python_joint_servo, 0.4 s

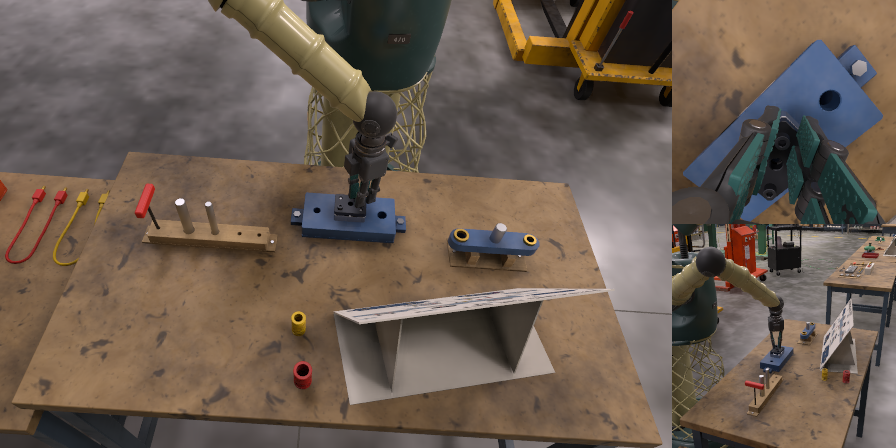R joints 128 35 39 123 105 53 -41, 607 -152 950, 0 0 -100, 94 33 0, 19. Torso joints 664. Camera 1292 -349 1744, -60 12 -79, 13 99 6
arm.servo_j([2.239, 0.614, 0.681, 2.147, 1.841, 0.928, -0.710])
arm.gripper.move(0.019)
torso.move(0.664)

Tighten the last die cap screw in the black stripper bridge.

arm.servo_j([2.181, 0.668, 0.759, 2.147, 1.794, 1.000, -1.539])
